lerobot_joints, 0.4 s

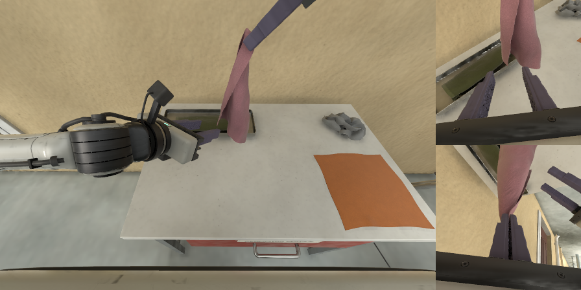R joints 108 43 -73 104 100 -76 -169, 504 -67 1202, 41 49 -77, -81 58 -6, 2. L joints 72 45 -81 140 30 -70 65, 452 32 1008, 68 -45 -58, -55 -83 0, 50. Torso joints 369. Base. Head 0 52. Camera 145 0 1331, 62 0 -79, 0 -100 0
{"right_j1.pos": 107.9, "right_j2.pos": 42.7, "right_j3.pos": -73.3, "right_j4.pos": 103.6, "right_j5.pos": 100.0, "right_j6.pos": -76.0, "right_j7.pos": -169.2, "right_grip.pos": 2, "left_j1.pos": 71.6, "left_j2.pos": 45.3, "left_j3.pos": -80.6, "left_j4.pos": 139.8, "left_j5.pos": 30.4, "left_j6.pos": -70.0, "left_j7.pos": 64.9, "left_grip.pos": 39, "t1.pos": 369.2, "forward.pos": 0.0, "left.pos": 0.0, "turn_left.pos": 0.0, "pan.pos": 0.1, "tilt.pos": 51.9}

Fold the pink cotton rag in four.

{"right_j1.pos": 107.9, "right_j2.pos": 42.7, "right_j3.pos": -73.3, "right_j4.pos": 103.6, "right_j5.pos": 100.0, "right_j6.pos": -76.0, "right_j7.pos": -169.2, "right_grip.pos": 0, "left_j1.pos": 71.3, "left_j2.pos": 44.3, "left_j3.pos": -80.8, "left_j4.pos": 138.3, "left_j5.pos": 30.1, "left_j6.pos": -69.5, "left_j7.pos": 64.6, "left_grip.pos": 39, "t1.pos": 369.2, "forward.pos": 0.0, "left.pos": 0.0, "turn_left.pos": 0.0, "pan.pos": 0.1, "tilt.pos": 52.1}
